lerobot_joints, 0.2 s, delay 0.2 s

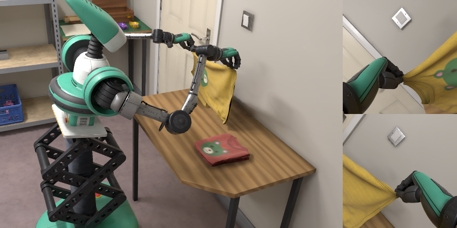R joints 71 29 -27 101 31 -75 14, 673 -159 1112, 53 0 -85, 81 29 51, 0, tips 13 45 124, 22 51 126, 2 52 126, -12 47 122, -28 49 109. L joints 92 62 -75 107 29 -47 59, 682 238 1046, 62 0 -79, -78 9 -61, 0, tips 13 -45 123, 22 -52 126, 3 -45 123, -13 -47 122, -28 -49 110. Torso joints 191. Base. Camera -309 -1483 1799, 39 76 -51, 90 -43 5
{"right_j1.pos": 71.2, "right_j2.pos": 29.1, "right_j3.pos": -27.1, "right_j4.pos": 100.7, "right_j5.pos": 31.3, "right_j6.pos": -75.4, "right_j7.pos": 13.7, "right_grip.pos": 0, "right_thumb_x.pos": 13.3, "right_thumb_y.pos": 44.8, "right_thumb_z.pos": 123.7, "right_index_x.pos": 21.7, "right_index_y.pos": 50.9, "right_index_z.pos": 125.9, "right_middle_x.pos": 2.4, "right_middle_y.pos": 51.8, "right_middle_z.pos": 126.3, "right_ring_x.pos": -12.2, "right_ring_y.pos": 47.3, "right_ring_z.pos": 121.8, "right_little_x.pos": -27.9, "right_little_y.pos": 49.0, "right_little_z.pos": 109.1, "left_j1.pos": 92.4, "left_j2.pos": 62.0, "left_j3.pos": -74.5, "left_j4.pos": 106.6, "left_j5.pos": 28.5, "left_j6.pos": -46.9, "left_j7.pos": 58.7, "left_grip.pos": 0, "left_thumb_x.pos": 13.5, "left_thumb_y.pos": -45.4, "left_thumb_z.pos": 123.3, "left_index_x.pos": 22.0, "left_index_y.pos": -51.7, "left_index_z.pos": 126.1, "left_middle_x.pos": 3.3, "left_middle_y.pos": -45.2, "left_middle_z.pos": 123.5, "left_ring_x.pos": -12.6, "left_ring_y.pos": -46.8, "left_ring_z.pos": 121.9, "left_little_x.pos": -27.6, "left_little_y.pos": -48.6, "left_little_z.pos": 109.5, "t1.pos": 190.9, "forward.pos": 0.0, "left.pos": 0.0, "turn_left.pos": 0.0}

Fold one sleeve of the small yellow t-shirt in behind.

{"right_j1.pos": 63.9, "right_j2.pos": 33.4, "right_j3.pos": -25.5, "right_j4.pos": 110.4, "right_j5.pos": 35.6, "right_j6.pos": -80.3, "right_j7.pos": 14.6, "right_grip.pos": 0, "right_thumb_x.pos": 21.5, "right_thumb_y.pos": 85.2, "right_thumb_z.pos": 97.4, "right_index_x.pos": 18.0, "right_index_y.pos": 25.2, "right_index_z.pos": 112.5, "right_middle_x.pos": 5.1, "right_middle_y.pos": 38.3, "right_middle_z.pos": 118.5, "right_ring_x.pos": -12.2, "right_ring_y.pos": 47.5, "right_ring_z.pos": 121.8, "right_little_x.pos": -27.8, "right_little_y.pos": 49.7, "right_little_z.pos": 109.1, "left_j1.pos": 86.6, "left_j2.pos": 68.0, "left_j3.pos": -74.3, "left_j4.pos": 116.0, "left_j5.pos": 21.3, "left_j6.pos": -47.6, "left_j7.pos": 65.8, "left_grip.pos": 0, "left_thumb_x.pos": 21.4, "left_thumb_y.pos": -84.8, "left_thumb_z.pos": 97.4, "left_index_x.pos": 17.9, "left_index_y.pos": -23.6, "left_index_z.pos": 112.0, "left_middle_x.pos": 5.1, "left_middle_y.pos": -36.5, "left_middle_z.pos": 118.8, "left_ring_x.pos": -12.6, "left_ring_y.pos": -46.8, "left_ring_z.pos": 121.9, "left_little_x.pos": -27.5, "left_little_y.pos": -48.6, "left_little_z.pos": 109.5, "t1.pos": 191.0, "forward.pos": 0.0, "left.pos": 0.0, "turn_left.pos": 0.0}
